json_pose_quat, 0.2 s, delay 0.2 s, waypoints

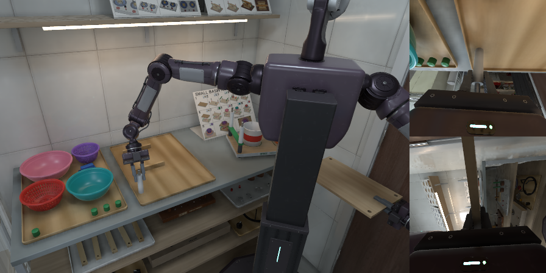R 149 -387 44, 70 71 0, 0 0 -100, 12. L -43 615 82, -45 -35 -82, 62 -79 -1, 24. Base. Camera -909 110 823, 85 21 -48, 26 -97 2
{"right": {"position": [0.149, -0.387, 0.044], "rotation": [0.654, -0.655, 0.267, -0.269], "gripper": 0.012}, "left": {"position": [-0.043, 0.615, 0.082], "rotation": [0.096, 0.901, 0.313, -0.284], "gripper": 0.024}, "base": [0.000, 0.000, 0.000]}

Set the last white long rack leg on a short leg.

{"right": {"position": [0.149, -0.386, 0.046], "rotation": [0.662, -0.647, 0.262, -0.273], "gripper": 0.000}, "left": {"position": [-0.043, 0.615, 0.089], "rotation": [0.100, 0.901, 0.312, -0.284], "gripper": 0.000}, "base": [-0.001, 0.000, 0.000]}
